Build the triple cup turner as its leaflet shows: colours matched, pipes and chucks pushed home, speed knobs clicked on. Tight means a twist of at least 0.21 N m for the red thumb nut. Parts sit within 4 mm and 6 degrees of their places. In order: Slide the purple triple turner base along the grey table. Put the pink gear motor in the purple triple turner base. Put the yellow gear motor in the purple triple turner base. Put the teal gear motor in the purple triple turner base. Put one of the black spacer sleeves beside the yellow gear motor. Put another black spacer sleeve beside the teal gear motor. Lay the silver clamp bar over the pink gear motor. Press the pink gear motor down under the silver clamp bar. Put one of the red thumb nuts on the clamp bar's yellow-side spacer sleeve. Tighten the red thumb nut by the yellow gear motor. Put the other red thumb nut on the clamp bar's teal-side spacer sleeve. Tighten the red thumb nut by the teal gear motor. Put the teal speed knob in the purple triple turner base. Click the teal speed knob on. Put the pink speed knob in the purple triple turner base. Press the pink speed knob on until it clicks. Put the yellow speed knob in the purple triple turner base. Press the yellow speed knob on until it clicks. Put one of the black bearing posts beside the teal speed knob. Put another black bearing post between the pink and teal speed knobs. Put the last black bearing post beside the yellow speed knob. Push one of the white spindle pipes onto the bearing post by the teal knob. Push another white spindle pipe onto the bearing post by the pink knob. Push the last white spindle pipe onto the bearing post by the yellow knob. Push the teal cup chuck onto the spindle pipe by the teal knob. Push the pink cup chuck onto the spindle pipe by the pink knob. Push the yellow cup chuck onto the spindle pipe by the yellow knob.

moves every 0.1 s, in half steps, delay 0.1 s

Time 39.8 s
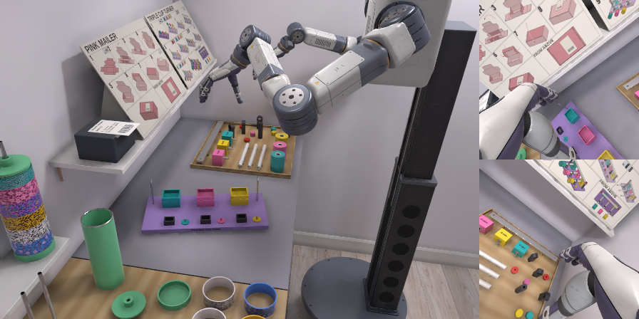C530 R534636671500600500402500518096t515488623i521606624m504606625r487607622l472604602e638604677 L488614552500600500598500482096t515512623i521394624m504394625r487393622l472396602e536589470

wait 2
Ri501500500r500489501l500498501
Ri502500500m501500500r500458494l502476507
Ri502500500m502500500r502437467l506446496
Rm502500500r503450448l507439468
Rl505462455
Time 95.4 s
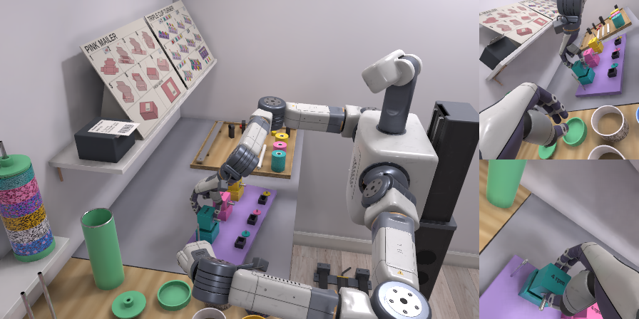C530 R478684492498600500406499533038t515520624i523573625m506573625r490542556l478541551e529632563 L481669416488594532531534411005t515463624i524443625m506444626r490460566l478461560e570641364

R500526500
R500520500
hold
hold
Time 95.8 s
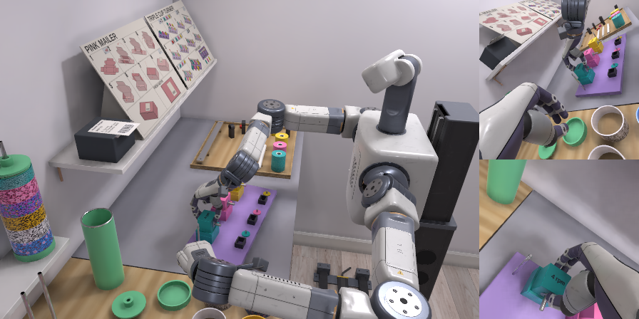C530 R478688492498600500406499533038t514520624i523573625m506573625r490543556l478541551e529634563 L481669416488594532531534411005t515463624i524443625m506444626r490460566l478461560e570641364

hold
R500500500t501515497i500493499m500493498
Rt500499500i500499500m500499500
Rt500498500i500502500m500502500
Rt500496500i500504500m500504500
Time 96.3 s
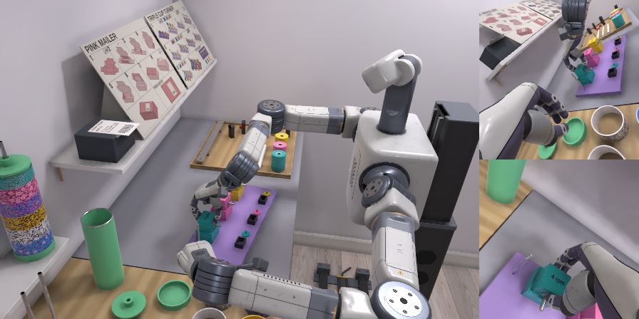C530 R478688492498600500406499534042t515517624i524574625m506574625r490543556l478541551e529634563 L481669416488594532531534411005t515463624i524443625m506444626r490460566l478461560e570641364

Rt500492500i500510500m500509500r500499502l500499502
Ri500507500r500498506l501497503
Rt500496500m500504500r500499504l500498505
Rr500499503
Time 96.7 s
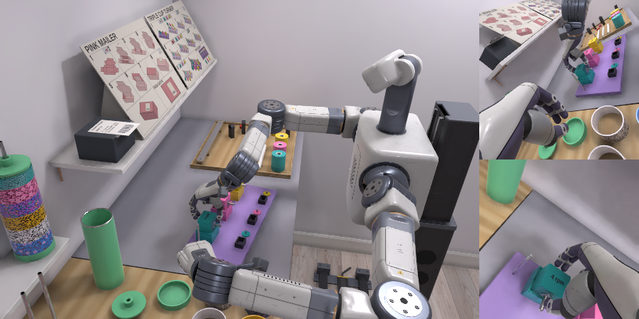C530 R478688492498600500406499533057t514510624i524582625m506582625r490541560l479539554e529634563 L481669416488594532531534411005t515463624i524443625m506444626r490460566l478461560e570641364

Rt501501500r500499505l500500502
Rl501500502
R500490500r500500504
R500474500l500500502
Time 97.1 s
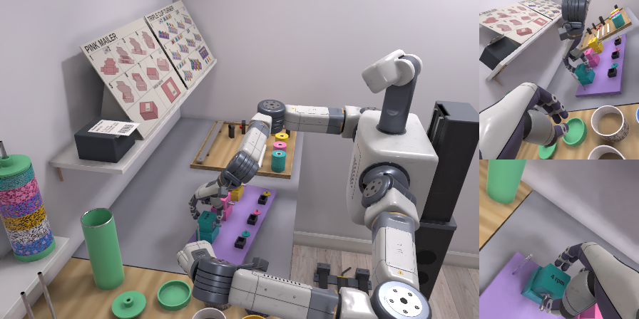C530 R478688492498600500406499533056t515511624i524582625m506582625r490540565l479539557e529634563 L481669416488594532531534411005t515463624i524443625m506444626r490460566l478461560e570641364

R500462500l500500502
R500460500
R500470500
hold
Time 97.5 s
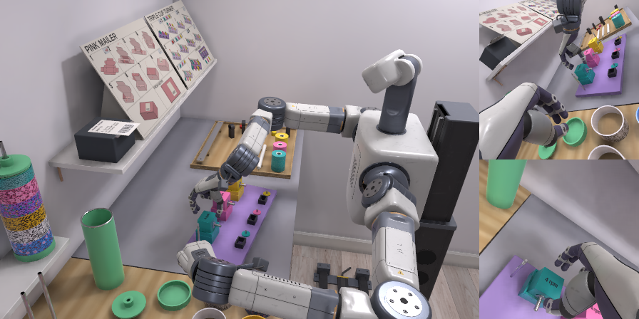C530 R478681492498600500406499533056t515511624i524582625m506582625r490540566l479539559e529631563 L481669416488594532531534411005t515463624i524443625m506444626r490460566l478461560e570641364

R500496500
hold
hold
R502480506t500511500i500489500m500489500
R507464518t500507500i500497500m500497500
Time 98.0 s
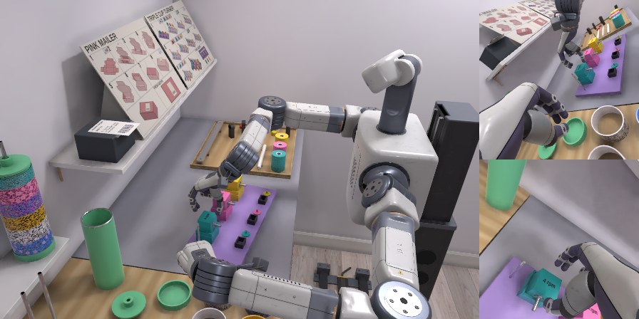C530 R478680492499600500406499533051t515513624i524580625m506580626r490540566l479539559e529630563 L481669416488594532531534411005t515463624i524443625m506444626r490460566l478461560e570641364

R516462557500498500500t500503500i500497500m500497500e510472559
R526478595t500503500i500495500m500495500e519478598
R534492633502498499500i500495500m500495500
R540500646502496499500t500504500i500495500m500496500
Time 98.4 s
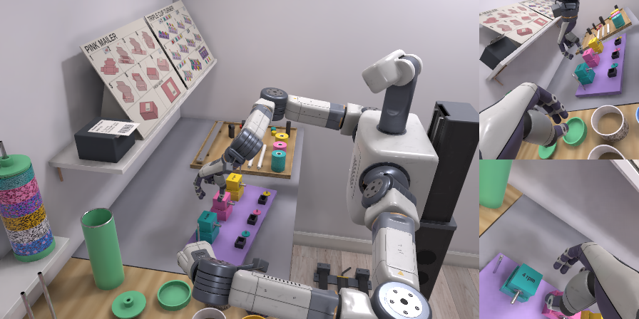C530 R482674507498600500405498532038t515520625i524573625m506573626r490540566l479539559e532626579 L481669416488594532531534411005t515463624i524443625m506444626r490460566l478461560e570641364

R542502652t500507499i500496499m500496499
R543502651499496498500t501517496i499491498m500491497r500500497l500501498e574506647
R541502650499496498500t499500500i500501500m501500500r499500500l500500501e586502636
R541502650t499495501i500503501m500503501r500500501l500500501e598504629
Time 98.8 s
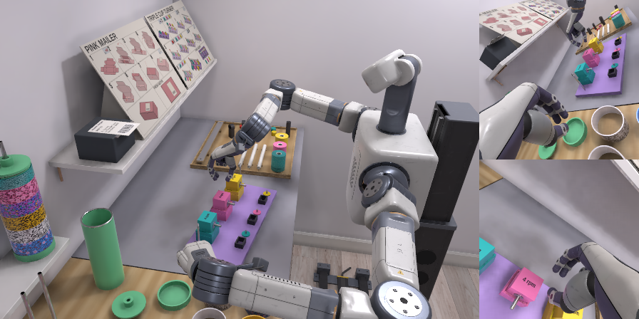C530 R490675535498600500405499530021t516531623i523567624m506567624r490540564l478539558e545628606 L481669416488594532531534411005t515463624i524443625m506444626r490460566l478461560e570641364

R541502650502496499500r500500502e610512622
R542502652502496499500e621512610
R543502653502496499500e631516600
R542502652e639514588
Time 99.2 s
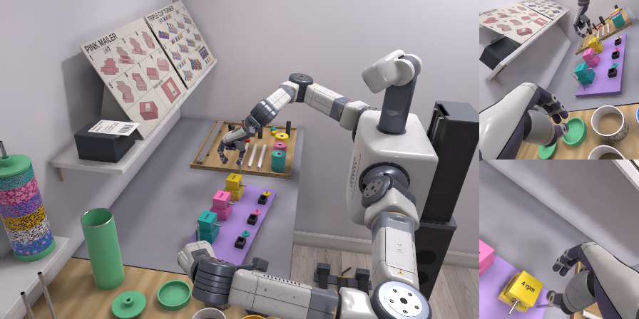C530 R498675564499600500404499527033t514523624i524571625m506571625r490540566l478539560e567630628 L481669416488594532531534411005t515463624i524443625m506444626r490460566l478461560e570641364

R542500652500496500500
R540502653
R541500650500496500500
R541502650502496499500
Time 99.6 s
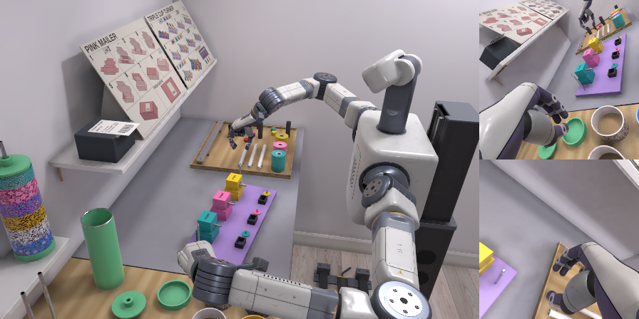C530 R506675592499600500403499525033t514523624i524571625m506571625r490540566l478539560e594634640 L481669416488594532531534411005t515463624i524443625m506444626r490460566l478461560e570641364

R541502650
R541502650502496499500
R542502652
R541502650500496500500
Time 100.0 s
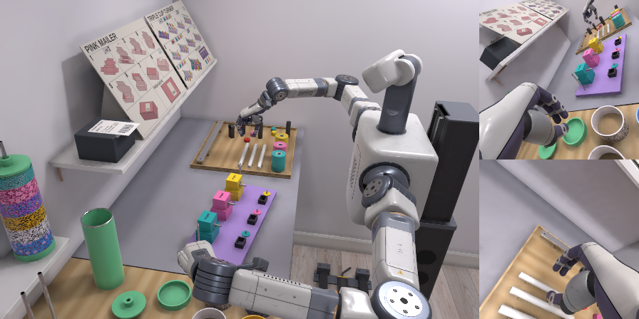C530 R513676620500600500403499523033t514523624i524571625m506571625r490540566l478539560e616636642 L481669416488594532531534411005t515463624i524443625m506444626r490460566l478461560e570641364

R542502652
R542502652500496500500
R542502652502496499500
R539504649502496499500
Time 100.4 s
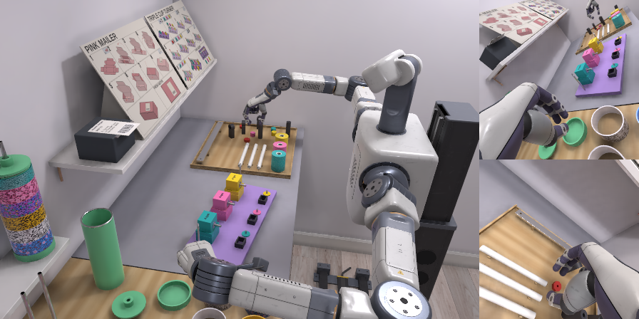C530 R521676649500600500402500520033t514523624i524571625m506571625r490540566l478539560e627637641 L481669416488594532531534411005t515463624i524443625m506444626r490460566l478461560e570641364

R536510636502496499500
R531518614
R521530573
R509536536
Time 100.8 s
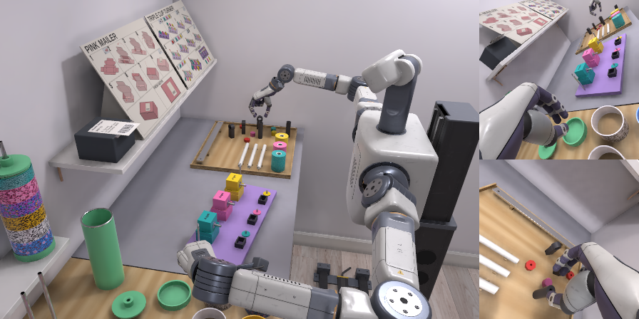C530 R528679671500600500402500519033t514523624i524571625m506571625r490540566l478539560e628637641 L481669416488594532531534411005t515463624i524443625m506444626r490460566l478461560e570641364

R502528509
hold
hold
hold
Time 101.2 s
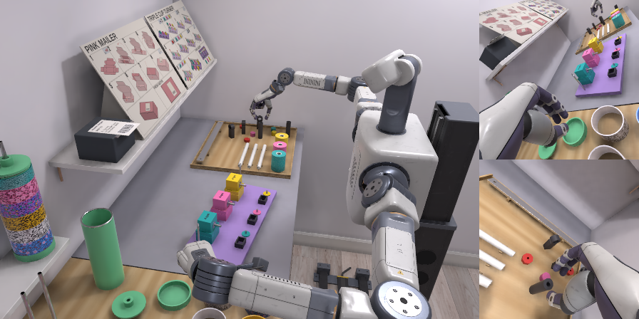C530 R528683672501600500402500519033t514523624i524571625m506571625r490540566l478539560e628637641 L481669416488594532531534411005t515463624i524443625m506444626r490460566l478461560e570641364

R500512500
R499526498500498503500
R500540497
R502546499
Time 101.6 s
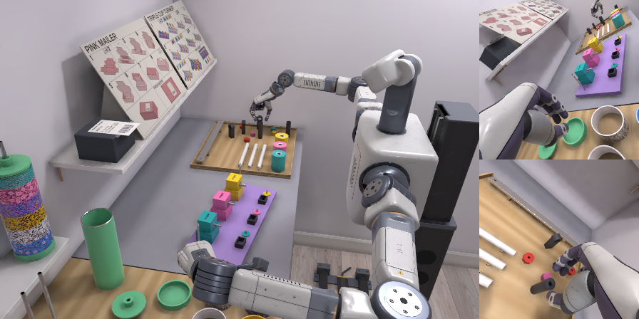C530 R528687672499600500402499518033t514523624i524571625m506571625r490540566l478539560e629637641 L481669416488594532531534411005t515463624i524443625m506444626r490460566l478461560e570641364

R500540500
R500532500
hold
R500506500
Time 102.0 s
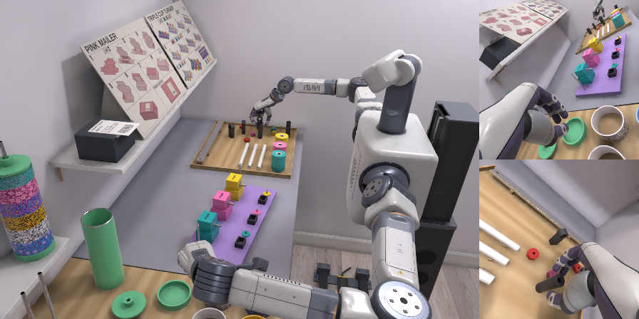C530 R528693672499600500402499518033t514523624i524571625m506571625r490540566l478539560e628638641 L481669416488594532531534411005t515463624i524443625m506444626r490460566l478461560e570641364

hold
hold
Rt501506500i500495500m500495500
hold
Ri500495500m500495500
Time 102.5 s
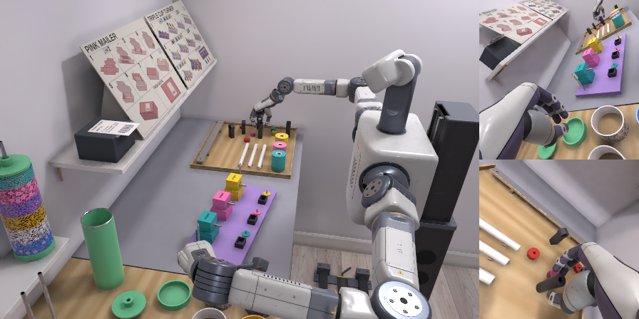C530 R528693672499600500402499518026t515527624i524567626m506568625r490540566l478539560e628638641 L481669416488594532531534411005t515463624i524443625m506444626r490460566l478461560e570641364

Rt500504500i500495500m500495500
Rt500504500i500495500m500495500
Rt500504500i500494500m500495500
Rt500504500i500494500m500495500
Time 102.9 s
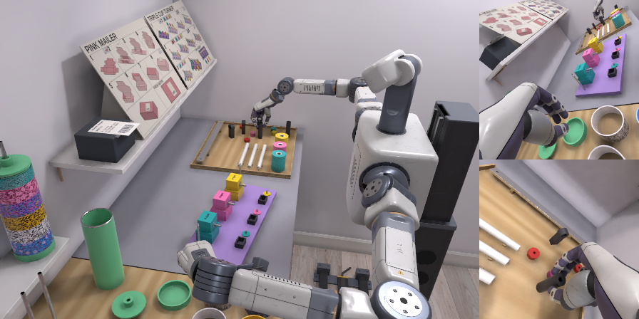C530 R528693672499600500402499518017t515530625i524562626m506562626r490540566l478539560e628638641 L481669416488594532531534411005t515463624i524443625m506444626r490460566l478461560e570641364

Rt500502499i500498499m500499499
Rt500508497i499497498m500497498r500500498l501500499
Rt501514496i499496498m500495498r500500497l501500497
R500490500t501515496i499494498m500494498
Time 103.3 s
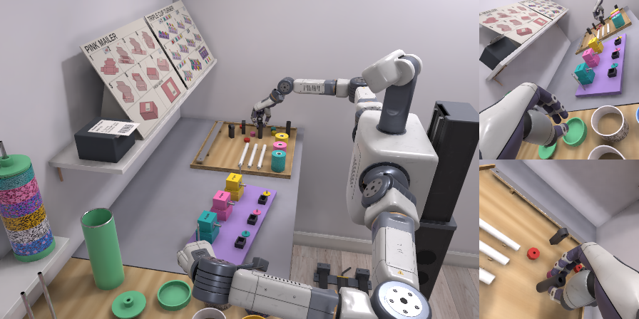C530 R528693672499600500402499518015t515531624i524561625m506561625r490540565l479539559e628638641 L481669416488594532531534411005t515463624i524443625m506444626r490460566l478461560e570641364

R500472500i499493498m500494497r500500497l501500497
R497452487m500493497r500500497l501500497
R493438467r500500497
R485440432500498500500r500500497l500500498
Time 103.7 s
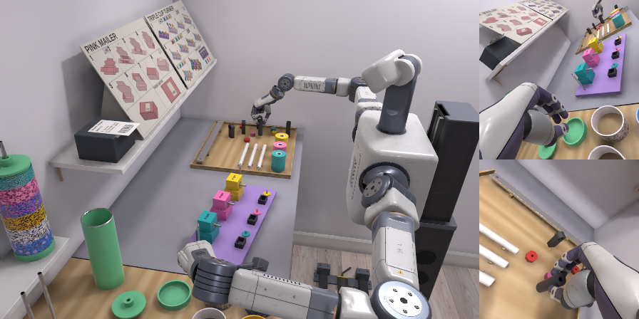C530 R527686669499600500402499518014t515532624i524561625m507561625r490540561l479539555e629637640 L481669416488594532531534411005t515463624i524443625m506444626r490460566l478461560e570641364

R478452397500496500500
R470464369r500501497l500500498
R468470360499496498500
R467472359499496498500
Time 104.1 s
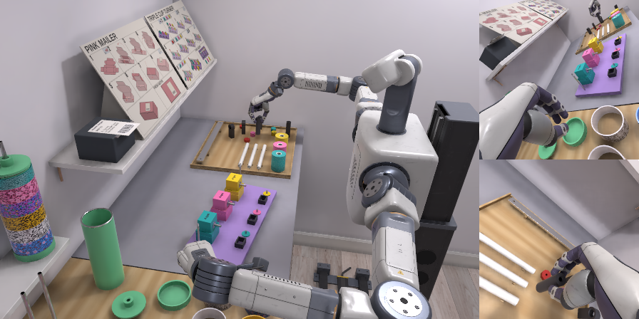C530 R523678648499600500401499516014t515532624i524561625m507561625r491541558l479539553e629637641 L481669416488594532531534411005t515463624i524443625m506444626r490460566l478461560e570641364

R467472359499496498500t502513496r499501499l500501499
R468472360500496500500
R470470359500496500500
R470470359500496500500r500501499l500501499e426494504 Le499500498
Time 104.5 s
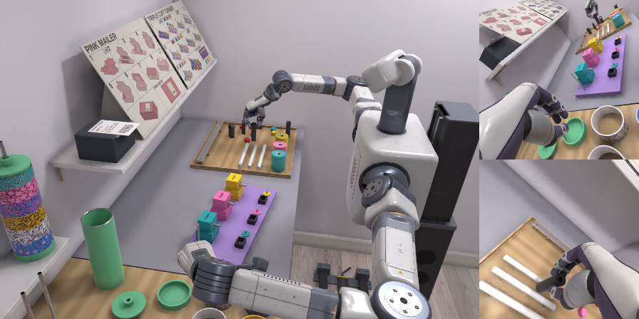C530 R517672622500600501401499513014t516532624i524561625m507561625r490541557l479540552e620637642 L481669416488594532531534411005t515463624i524443625m506444626r490460566l478461560e570641364

R468470360499496498500
R470470362499496498500
R470472359497496500500
R470470359498496501500e384482479
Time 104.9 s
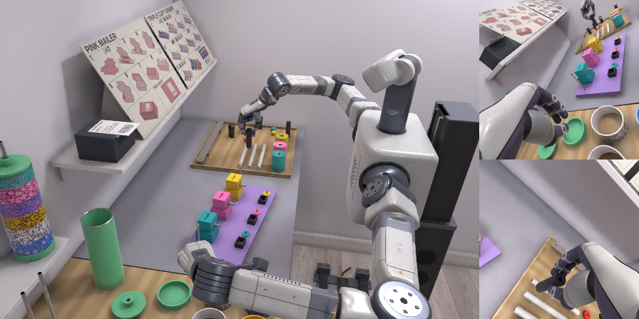C530 R511667595500600500401500511014t516532624i524561625m507561625r490542556l478541551e601635641 L481669416489594532531534411005t515463624i524443625m506444626r490460566l478461560e570641364

R468470360500496500500e377474469
R471472366500496500500
R473476382500496500500
R480488410
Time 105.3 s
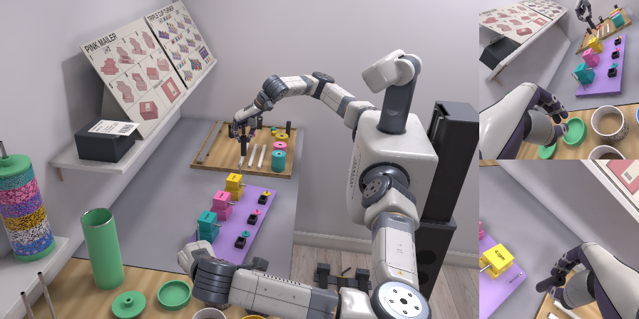C530 R505662570500600500400500509014t516532624i524561625m507561625r490542556l478541551e579631634 L481669416488594532531534411005t515463624i524443625m506444626r490460566l478461560e570641364

R488504445
R494514474
R498512491
hold
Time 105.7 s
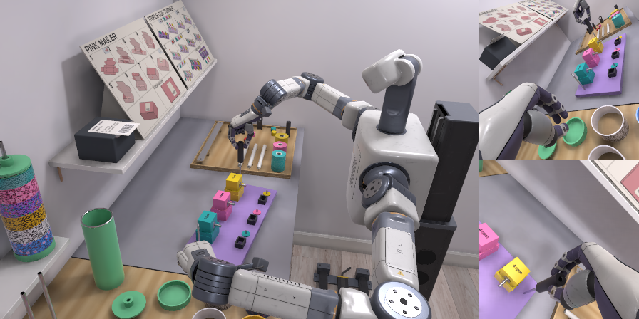C530 R504663563499600500400499508014t516532624i524561625m507561625r490542556l478541551e572631631 L481669416488594532531534411005t515463624i524443625m506444626r490460566l478461560e570641364

hold
hold
R501504502
R501506502
R501510502500500503500
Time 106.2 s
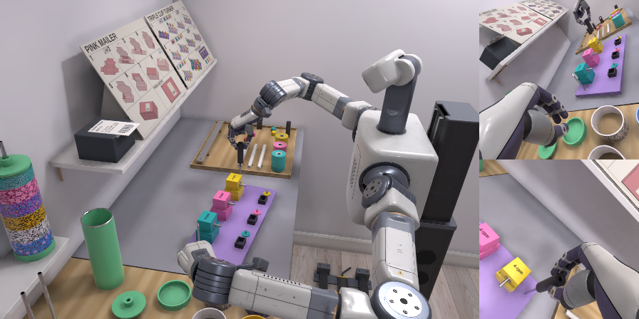C530 R504663563499600500400499508014t516532624i524561625m507561625r490542556l478541551e572631631 L481669416488594532531534411005t515463624i524443625m506444626r490460566l478461560e570641364

R500516500
R500530500
R500546500
R500564500
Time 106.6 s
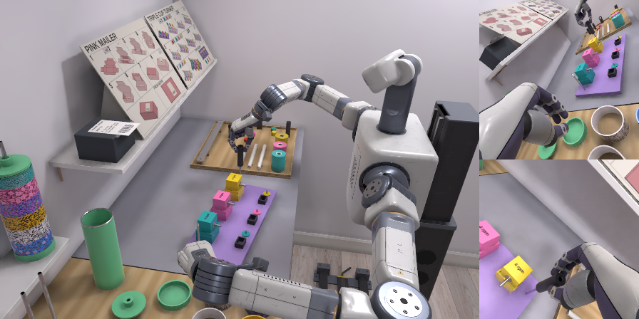C530 R504668563498600500400498508014t516532624i524561625m507561625r490542556l478541551e573634631 L481669416488594532531534411005t515463624i524443625m506444626r490460566l478461560e570641364

R500576500e505526503
R501584502
R501580502
R502570499
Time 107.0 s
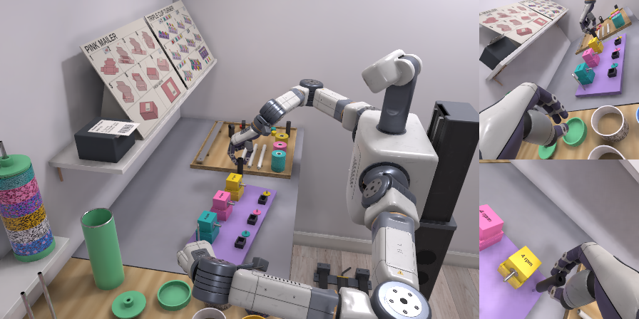C530 R504683563498600500400498508014t516532624i524561625m507561625r490542556l478541551e574639632 L481669416488594532531534411005t515463624i524443625m506444626r490460566l478461560e570641364

R500550500
R500528500
R500510500
hold
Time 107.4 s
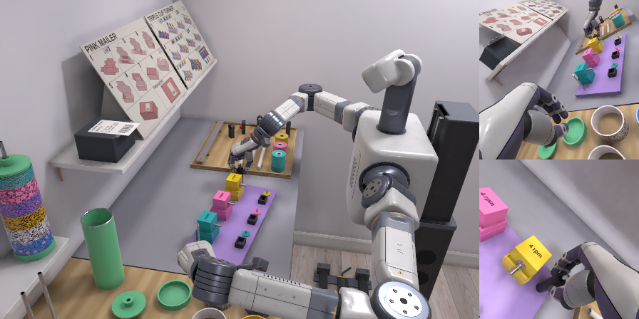C530 R504690563498600500400498508014t516532624i524561625m507561625r490542556l478541551e574643632 L481669416488594532531534411005t515463624i524443625m506444626r490460566l478461560e570641364

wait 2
Rt500507498i499496499m500497499
Rt499500500i500499500m500499500
Rt500498500i500502500m500502500
Rt500496500i500504500m500504500
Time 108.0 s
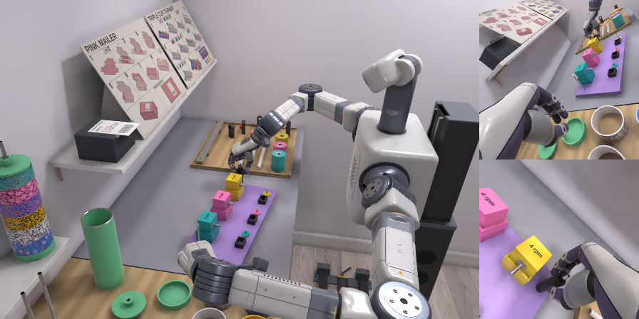C530 R504690563498600500400498508016t515530624i524562626m507562625r490542556l478541551e574643632 L481669416488594532531534411005t515463624i524443625m506444626r490460566l478461560e570641364

Rt500491500i500510500m500510500r500499502l500499501
Rm500509500r500497503l501497503
Rt500495500r500499506l501499505
Rm500501500r500500504l500499504
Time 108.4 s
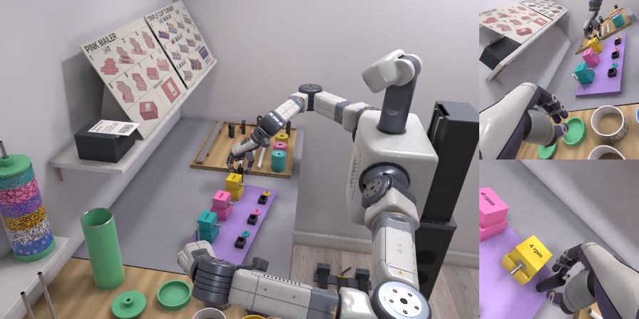C530 R504690563498600500400498508034t515522624i524571626m507572625r490540560l479539554e574643632 L481669416488594532531534411005t515463624i524443625m506444626r490460566l478461560e570641364

Rr500499503l500500503
Rr500500502
Rr500500502l501500502
Rr500500502
R500488500r500500502l501500502
R500470500r500500502
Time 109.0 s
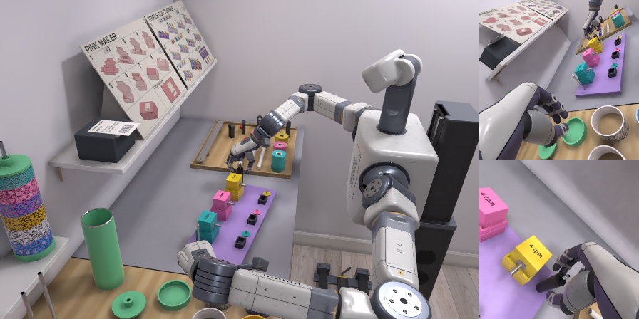C530 R504690563498600500400498508034t515522624i524572626m507571625r490540564l479539558e574643632 L481669416488594532531534411005t515463624i524443625m506444626r490460566l478461560e570641364

R500444500l500500501
R500422500e494462499
R511422522502498499500
R531440563500496497500
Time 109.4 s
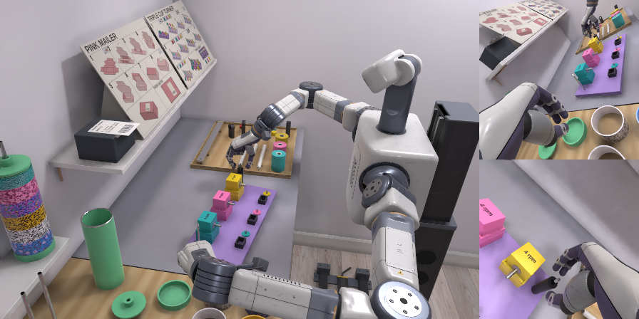C530 R504679563498600500400498508034t515522624i524572626m507571625r490540566l479539559e575637632 L481669416488594532531534411005t515463624i524443625m506444626r490460566l478461560e570640364

R552472605499494498500
R565492630499494498500
R570506636500494500500
R570510636500494500500
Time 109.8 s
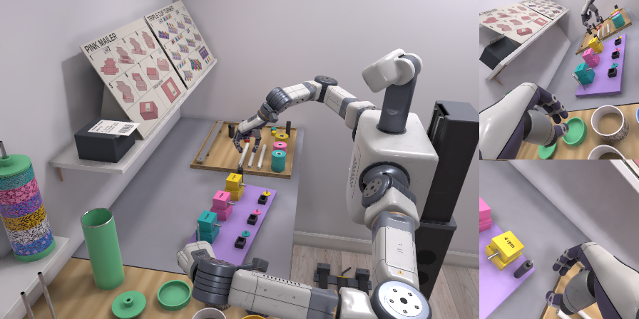C530 R513674582499600500400499505034t515522624i524572626m507571625r490540566l479539559e601637641 L481669416488594532531534411005t515463624i524443625m506444626r490460566l478461560e570640364

R570510636
R569510638500496500500
R569510638502494499500e634500483
R569510638502494499500e617502476
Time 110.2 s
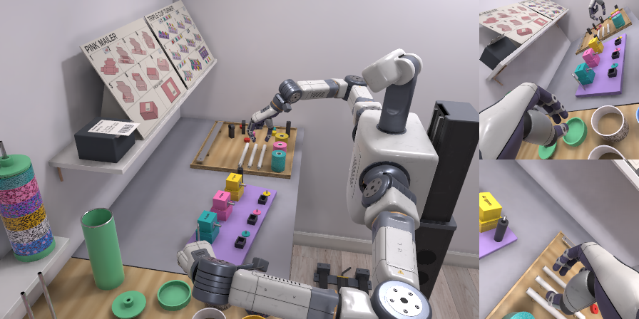C530 R527676608499600500400499501034t515522624i524572626m507571625r490540566l479539559e630636640 L481669416488594532531534411005t515463624i524443625m506444626r490460566l478461560e570641364

R569510638500494500500e601506474
R568508636500494500500
R569510638
R570512639502494499500
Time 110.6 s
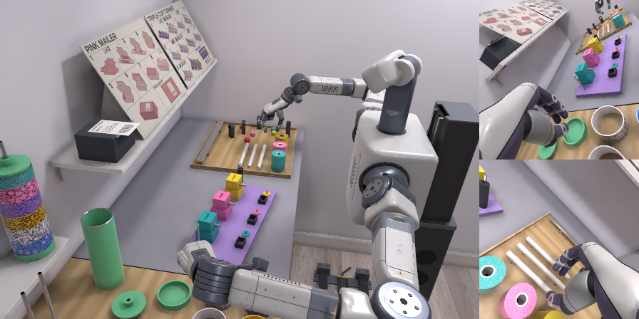C530 R540677633499600499400499498034t515522624i524572626m507571625r490540566l479539559e647637635 L481669416488594532531534411005t515463624i524443625m506444626r490460566l478461560e570641364

R570512639502494499500e535506486
R569510638502494499500e519508492
R565508630502494499500e503510497
R561508618e497504503
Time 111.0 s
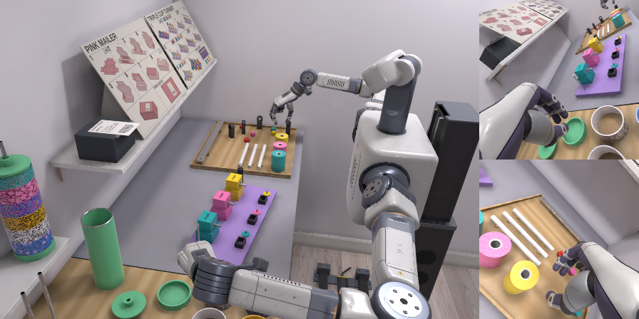C530 R553679660500600499400500494034t515522624i524572626m507571625r490540566l479539559e652638633 L481669416488594532531534411005t515463624i524443625m506444626r490460566l478461560e570641364

R545512590502496499500e490508503
R528520560e493504504
R513520528
hold
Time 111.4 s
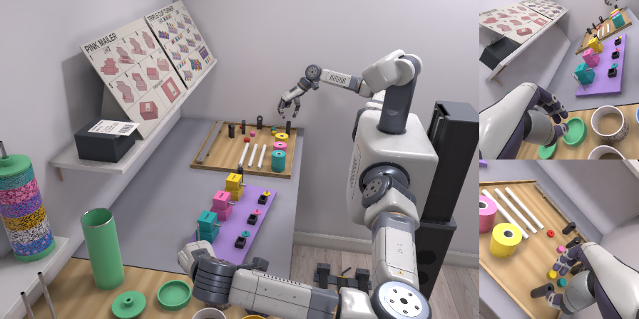C530 R561682675500600500400500492034t515522624i524572626m507571625r490540566l479539559e651639634 L481669416488594532531534411005t515463624i524443625m506444626r490460566l478461560e570641364

R503504503
R500500500
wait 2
R500512500
R500524500
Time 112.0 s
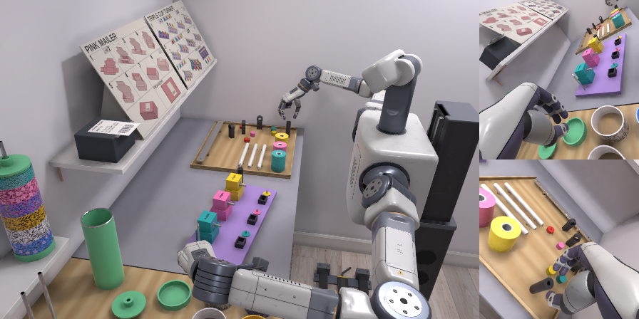C530 R561683676500600500400500492034t515522624i524572626m507571625r490540566l479539559e651639634 L481669416488594532531534411005t515463624i524443625m506444626r490460566l478461560e570641364

R500538500
R499542498
R500540500
R500530500
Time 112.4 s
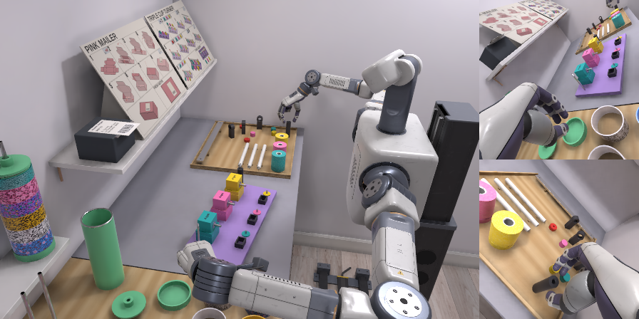C530 R561690676500600500400500492034t515522624i524572626m507571625r490540566l479539559e651639634 L481669416488594532531534411005t515463624i524443625m506444626r490460566l478461560e570641364

hold
R500506500
hold
hold
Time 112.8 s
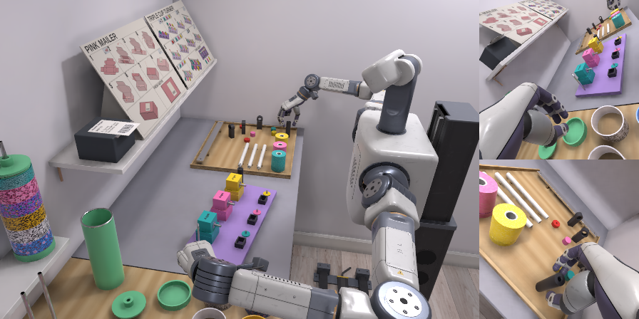C530 R561693676500600500400500492034t515522624i524572626m507571625r490540566l479539559e650639634 L481669416488594532531534411005t515463624i524443625m506444626r490460566l478461560e570641364

hold
Rt500505500i500494500m500495500
hold
Rt500505500i500494500m500495500
Rt500504500i500494500m500495500
Rt499504500i500494500m500495500
